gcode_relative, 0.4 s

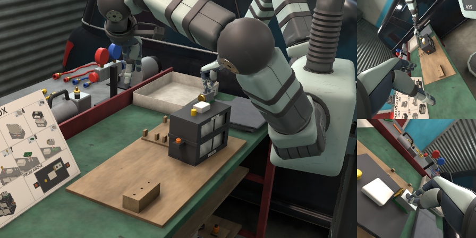R 416 -470 231, 3 1 -100, 94 -34 2, 0, tips 12 33 105, 15 41 105, 6 37 57, -8 35 51. L 443 200 492, 0 -1 -100, -17 98 -1, 81, tips 13 10 103, 18 -89 104, 3 -89 105, -11 -90 102. Camera 63 1171 859, 24 -88 -41, -96 -29 6

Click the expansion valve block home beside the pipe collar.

T1 G91 G1 X-1.0 Y1.6 Z-9.9 A-0.1 B-0.2 C0.0 S0.5
T1 M100 (index) -0.3 1.5 -0.4
T2 G91 G1 X-0.4 Y1.1 Z0.0
